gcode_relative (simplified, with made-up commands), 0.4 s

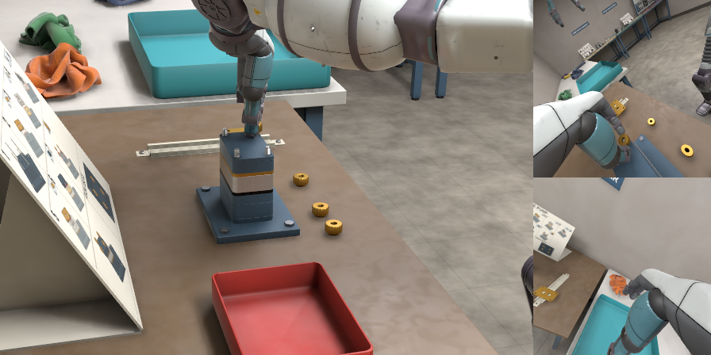R 545 -429 445, 0 0 -100, 100 0 0, 119, tips 21 -14 152, 30 130 154, 6 130 155. L 691 115 134, 1 0 -100, 20 98 0, 11, tips 22 -35 153, 23 -81 155, 9 -54 93. Camera 837 1342 585, -12 -91 -40, -99 13 1

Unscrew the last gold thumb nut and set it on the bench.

T2 G91 G1 X-0.7 Y-1.6 Z1.1 A-0.1 B0.3 C-19.8 S8.4
T2 M100 (thumb) 0.4 1.3 0.3
T2 M100 (index) 0.4 0.7 0.2
